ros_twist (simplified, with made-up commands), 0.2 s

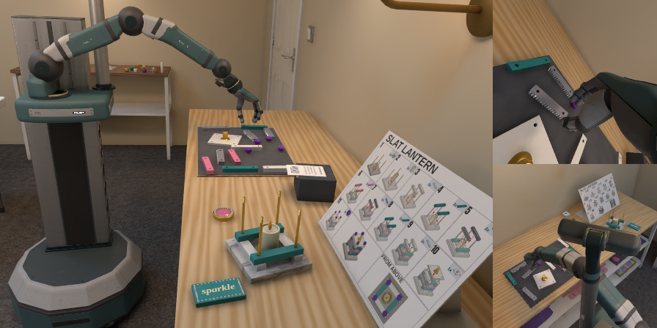R 93 738 94, 11 3 -99, -9 100 2, 35, tips 15 22 124, 21 72 125, 4 72 125. Base. Camera 1575 350 545, -89 23 -39, 23 97 5

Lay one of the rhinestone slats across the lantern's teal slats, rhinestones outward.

twist: {linear: {x: -0.194, y: 0.044, z: -0.059}, angular: {x: -0.06, y: 0.14, z: 0.10}}
gripper: {position: 0.035}
thumb: {thumb_x: 0.000, thumb_y: 0.000, thumb_z: 0.000}
index: {index_x: 0.000, index_y: 0.000, index_z: 0.000}
middle: {middle_x: 0.000, middle_y: 0.000, middle_z: 0.000}
cmd_vel: {linear: {x: 0.000, y: 0.000}, angular: {z: 0.00}}
